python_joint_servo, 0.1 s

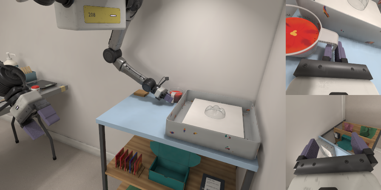R joints 25 88 -84 121 -27 -22 9, 322 -420 209, 65 22 -73, -69 -24 -68, 94. L joints -33 -1 15 95 -13 4 -153, 275 367 44, 88 25 -40, 32 -94 11, 12. Torso joints 692. Base. Camera 853 -590 518, -60 70 -38, 75 66 3
right.servo_j([0.442, 1.545, -1.472, 2.119, -0.479, -0.392, 0.156])
right.gripper.move(0.094)
left.servo_j([-0.578, -0.015, 0.268, 1.657, -0.222, 0.065, -2.662])
left.gripper.move(0.012)
torso.move(0.692)
base.move(0.000, 0.000, 0.000)

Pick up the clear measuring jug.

left.gripper.move(0.000)
